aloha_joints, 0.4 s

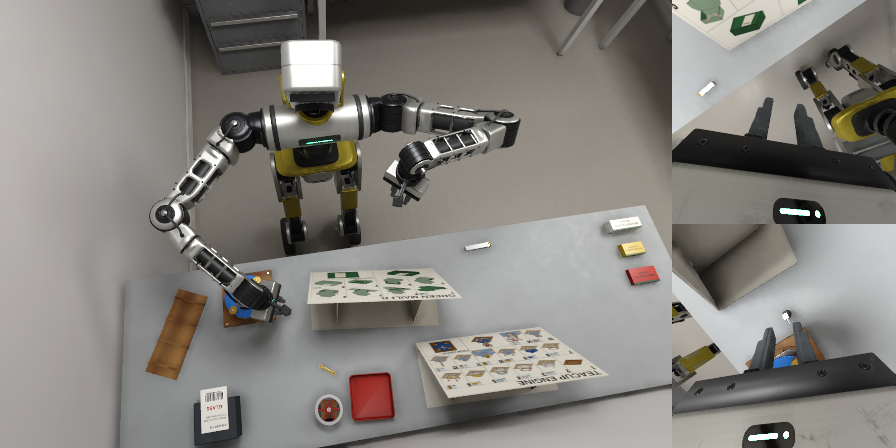R joints 83 47 -95 89 96 -67 -28, 501 -190 106, 6 28 -96, 93 -37 -5, 26. L joints 117 59 -84 130 120 -102 30, 290 201 328, 0 0 -100, -71 -70 0, 31. Torso joints 452. Base. Camera 725 -71 1329, -36 7 -93, 16 99 2
[2.041, 1.027, -1.466, 2.270, 2.091, -1.788, 0.520, 0.28, 1.449, 0.815, -1.652, 1.550, 1.670, -1.170, -0.487, 0.23, 0.452, 0.000, 0.000, 0.000]

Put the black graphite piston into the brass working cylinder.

[2.040, 1.027, -1.467, 2.271, 2.090, -1.787, 0.520, 0.28, 1.380, 0.754, -1.644, 1.443, 1.724, -1.122, -0.844, 0.23, 0.452, 0.000, 0.000, 0.000]
